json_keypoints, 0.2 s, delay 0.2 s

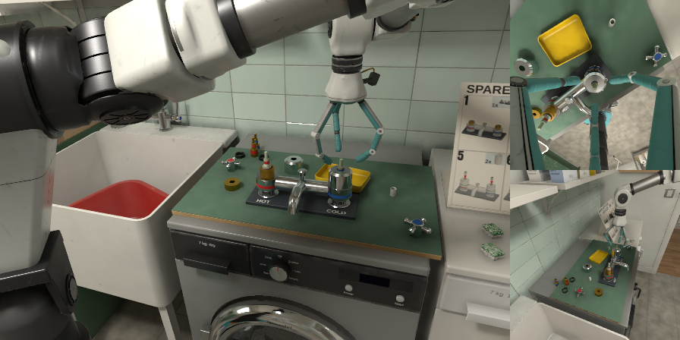R 208 -622 991, 0 -1 -100, -97 24 -1, 62, tips 0 -37 186, 32 19 186, -32 19 186. Base. Camera -461 -253 1383, 85 -21 -48, -27 -96 -6
{"arm": {"points": [207.5, -621.2, 1110.8, 247.6, -631.8, 991.0, 168.3, -612.1, 990.6], "thumb": [0.0, -37.3, 186.2], "index": [32.0, 18.6, 186.0], "middle": [-32.5, 18.6, 185.7]}, "base": [0.0, 0.0, 0.000]}

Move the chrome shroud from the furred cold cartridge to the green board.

{"arm": {"points": [208.1, -619.9, 1056.3, 248.3, -629.8, 936.5, 168.9, -610.0, 936.1], "thumb": [0.0, -37.4, 185.6], "index": [31.8, 18.3, 186.2], "middle": [-32.4, 18.5, 185.8]}, "base": [0.0, -0.1, 0.000]}
